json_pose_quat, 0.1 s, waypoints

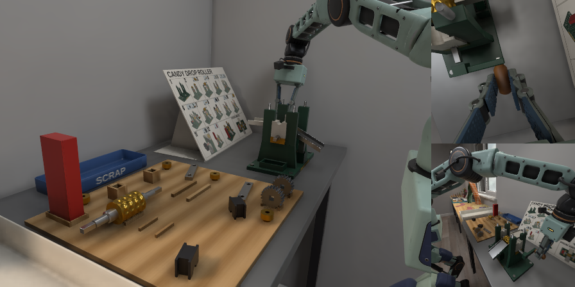R 460 -479 109, 4 22 -98, 100 0 4, 21. Base. Camera 150 548 312, 47 -84 -28, -87 -49 3
{"arm": {"position": [0.460, -0.479, 0.109], "rotation": [0.062, -0.701, -0.705, -0.091], "gripper": 0.021}, "base": [0.000, 0.000, 0.000]}

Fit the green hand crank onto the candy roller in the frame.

{"arm": {"position": [0.460, -0.470, 0.109], "rotation": [0.064, -0.701, -0.705, -0.089], "gripper": 0.012}}
